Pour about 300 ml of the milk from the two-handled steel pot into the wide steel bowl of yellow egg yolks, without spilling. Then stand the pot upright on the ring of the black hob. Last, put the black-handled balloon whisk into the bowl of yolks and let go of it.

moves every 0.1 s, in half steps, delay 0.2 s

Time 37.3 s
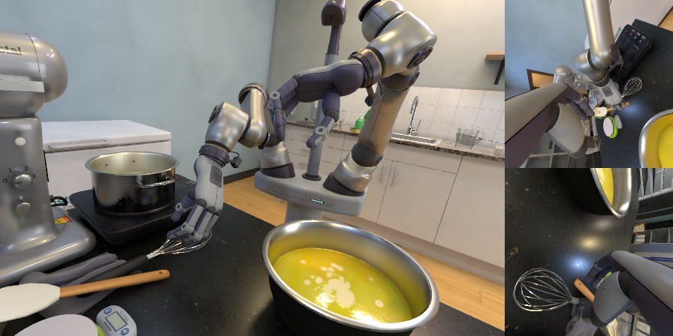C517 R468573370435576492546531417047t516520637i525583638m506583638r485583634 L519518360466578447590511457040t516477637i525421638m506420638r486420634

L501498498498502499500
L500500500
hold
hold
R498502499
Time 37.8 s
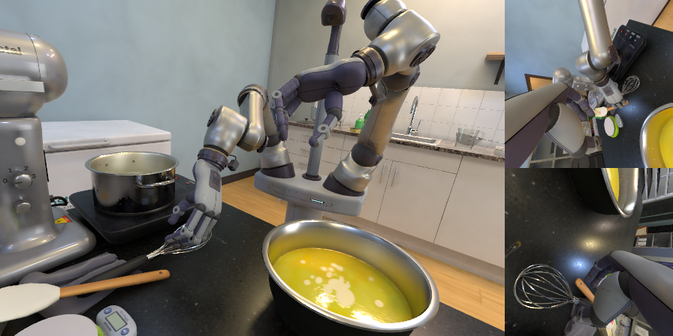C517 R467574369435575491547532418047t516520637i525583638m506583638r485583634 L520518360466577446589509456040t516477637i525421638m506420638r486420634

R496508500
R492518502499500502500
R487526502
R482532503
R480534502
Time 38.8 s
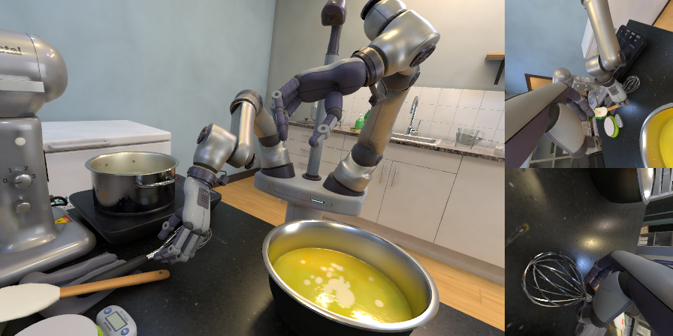C517 R461585370434575491547532418047t516520637i525583638m505583638r485583634 L520518360466577446589509456040t516477637i525421638m505420638r486420634

hold
R500500500
Rt500503500i500497500m500497500r500496500
Rt500509500i499491500m500491500r501491500
Rt500512500i499488500m500489500r501488500
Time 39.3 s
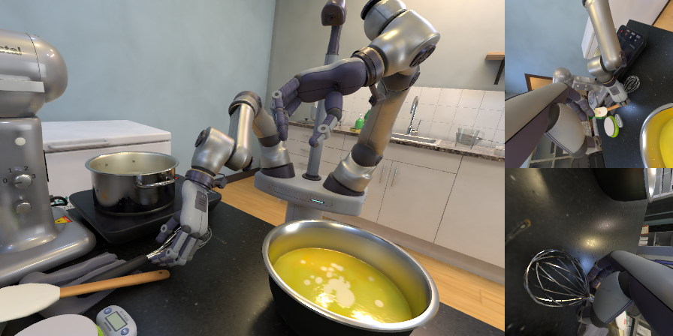C517 R460587370434575491547532418047t516520637i525583638m506583638r485583634 L520518360466577446589509456040t516477637i525421638m505420638r486420634

Rt500511500i499488500m500488500r501488500
Rt500510500i500495500m500490500r500494500
Rt500497500i500495500m500495500r500495500
Rt500499500i500499500m500501500r500495500
Rt501504498i500497499m500500499
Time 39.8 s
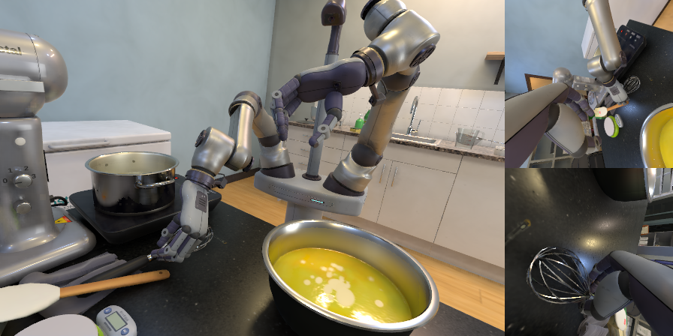C517 R460587370434575491547532418020t516533637i524570638m506569638r487569634 L520518360466577446589509456040t516477637i525421638m505420638r486420634

Rt501512497i500494498m500497498r500499500
Rt501509498i500495499m500497499r500498500
R501500503t501505499
R505500508t502505499
R512500514i500495499
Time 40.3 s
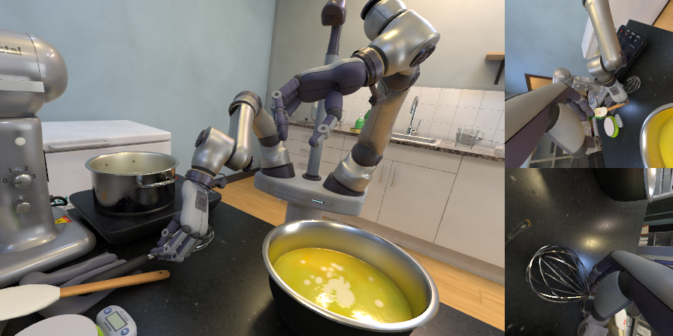C517 R460587370434575491547532418017t516534636i524567638m505568637r487565634 L520518360466577446589509456040t516477637i525421638m506420638r486420634

R525500529t502506499m500498500r500499500
R535500542i500494498
R544500550t502507499
R548502555t502508499i499493498m500498500r500499500
R550502556t502509498
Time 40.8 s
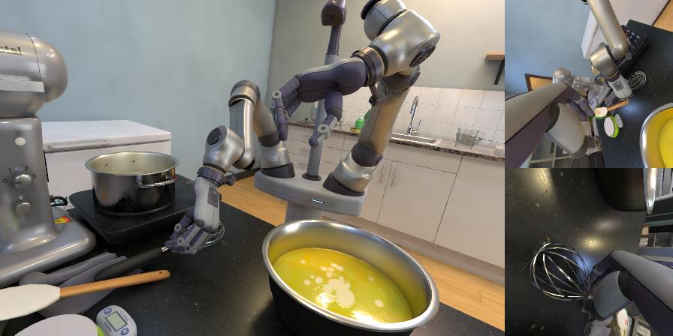C517 R466587377434574491547532418016t516534636i524566638m505567637r487563634 L520518360466577446589509456040t516477637i525421638m506420638r486420634

R548502555498500499500t502510497i499492497m500498499
R549502558t502511497i499491497m500497499r500498500
R546502556t502509498
R547500554
R543500549
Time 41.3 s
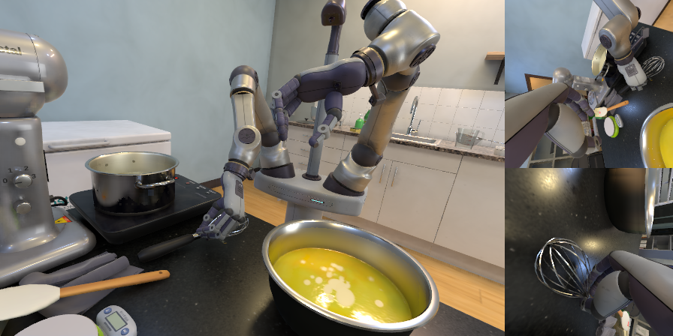C517 R480587393434574490547531418013t516536636i524566638m505565637r487561634 L520518360466577446589509456040t516477637i525421638m505420638r486420634

R538500542
R528502531t502508498i499493499m500500501
R519500523t502507498i500494499m500501501
R511500513t501505499i500496499m500501500
R506502506t500501500i500499499m500500499
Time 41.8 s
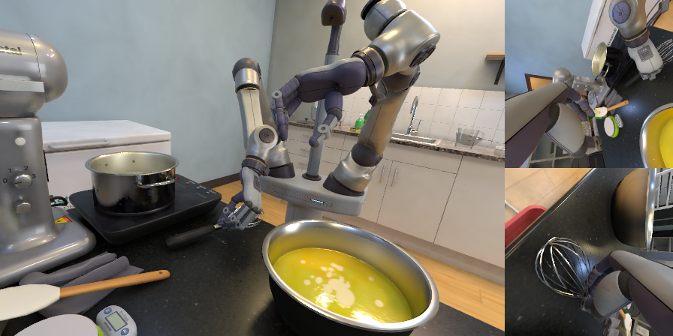C517 R490587404434574490547531417013t516536636i524566638m505564637r487560634 L520518360466577446589509456040t516477637i525421638m506420638r486420634

Rt500499500i500500499r500501500
Rt500499500i500501500m500501500r500502500
Rt501498500i500502500m500502500r500503500
Rt501498500i500503500m500503500r500503500
Rt501494500i501506500m500508501r499508500
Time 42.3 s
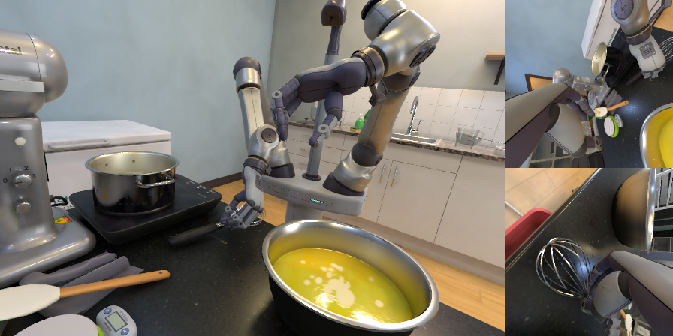C517 R491587406434575490547531418016t515534637i524567638m506565637r487562634 L520518360466577446589509456040t516477637i525421638m505420638r486420634

Rt501491500i501509500m500510501r499514500
Rt500493500m500509501
Rr499509500
hold
hold
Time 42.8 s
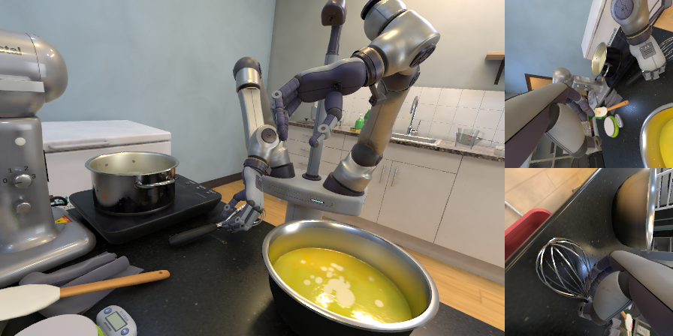C517 R491587406434575490547531418035t516525637i525577638m506576638r486576634 L520518360466577446589509456040t516477637i525421638m505420638r486420634

R500498500 L500502500
R502490501 L495508504
R505480503497502501500m500501500 L489516507501502498500
R506464506493502500500 L480528514504504498500
R503446511490502501500i500501500 L471542520506506494500t500501500i500499500m500499500
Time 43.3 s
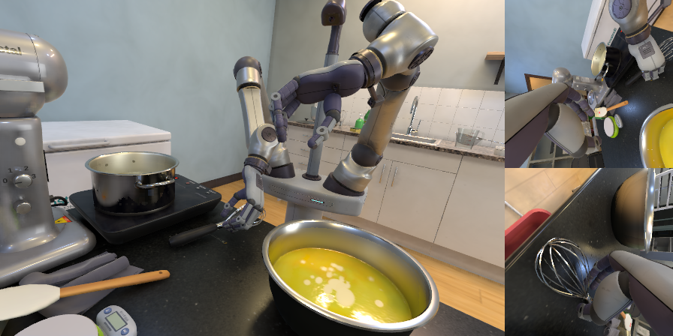C517 R492586406434575490547531417036t516525637i525577638m505577638r486578634 L519519360466577447589509456040t516477637i525421638m506420638r486420634

R495428520487504502500 L464554525509508494500
R484416526487506502500r500501500 L460562527509508494500i500499500r500499500
R477410530486506501500 L458566531508508495500
R471408536485506502500t500499500m500501500 L457566532508510495500i500499500
R466410538485508502500 L455566536509510494500
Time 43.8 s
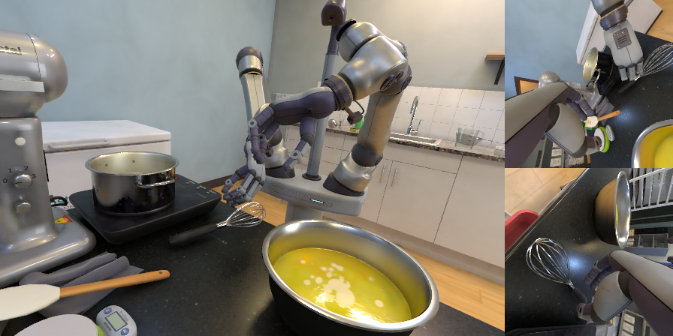C517 R490567410433572485544522413037t516525637i525578638m506578638r486579634 L510533367467582454587507450041t516477637i525420638m506419638r486419634

R464412537485508502500i500501500 L452564541507510492500t500501500m500499500
R464412539485508502500 L451564545506510494500
R467414539484506504500r500501500 L450562547506510494500r500499500
R466412538482506503500 L449564553506510494500
R464410539482508503500 L447568557504510493500
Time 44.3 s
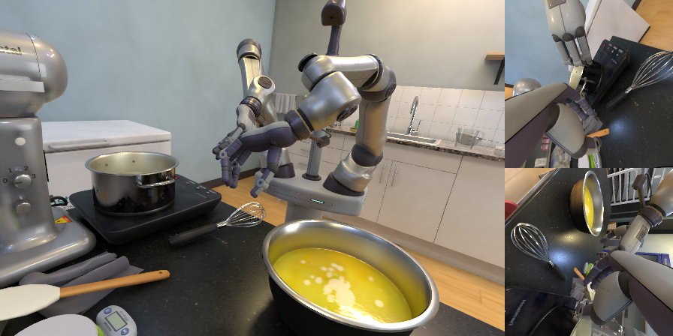C517 R481542421430568478538509408039t516524637i525579638m505579638r486579634 L497551378468587463582506443043t516478637i525419638m506418638r485419634

R468412537482508503500 L450564552502508492500
R469412535481506505500 L453562546502508492500
R472418535481506505500 L462558535501508494500
R475430529485506502500 L472548523499506497500
R477440526487506502500 L479538511499504497500
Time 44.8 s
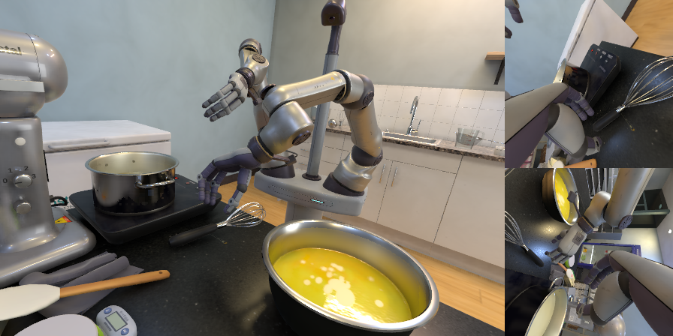C517 R472517431427561470532493406039t516524637i525579638m505579638r486580634 L484569393471590468577502436043t516478637i525419638m506418638r485418634

R484456518489504503500 L487528502
R489470514 L492520498
R495484509496500502500 L497510498
hold
L500500500
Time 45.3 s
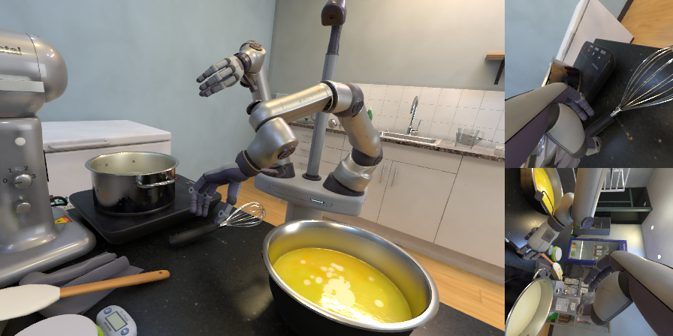C517 R467504436425557467529484406039t516524637i525579638m506579638r486580634 L479578395472591469575501434043t516478637i525419638m506418638r485418634

hold
L500500500
L500502500498502499500
L495504504497504498500
L490506508493506496500t501499500i500501500r500502500
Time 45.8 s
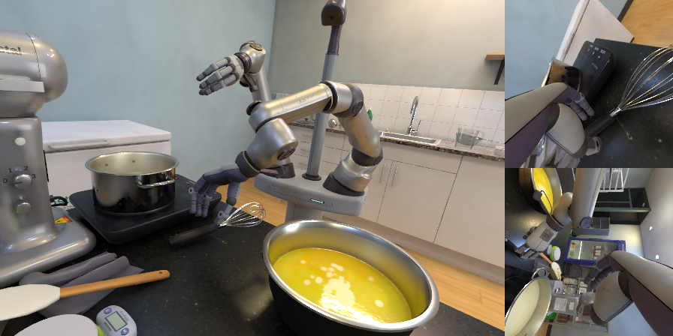C517 R467504437424556467529483406039t516524637i525579638m506579638r486580634 L479578394472591469575500434043t516478637i525419638m506418638r485418634

L482516510487512494500t501495500i500503500m500501500
L478526510484516492500t500498500i500502500m500502500r500502500
R498500499 L477532503484516492500t500497500i500502500m500501500
L481534496487512494500t500501500i500499500m500502500
L486532492493506496500i500499500m500501500
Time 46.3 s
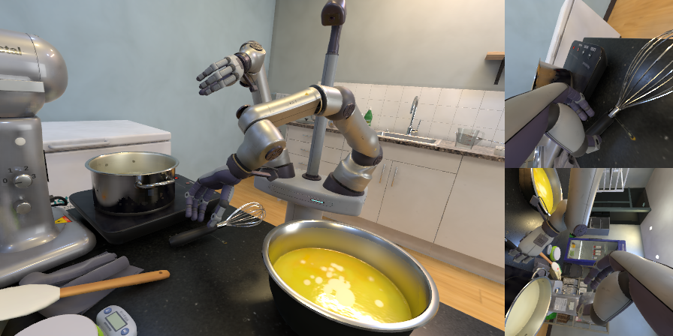C517 R467504437424556467529483406039t516524637i525579638m506579638r486580634 L475582396473589462568490427038t517475637i525421638m505420638r486420634

L489526491
L494518491t500501500
L499510495i500501500
L499504497
hold
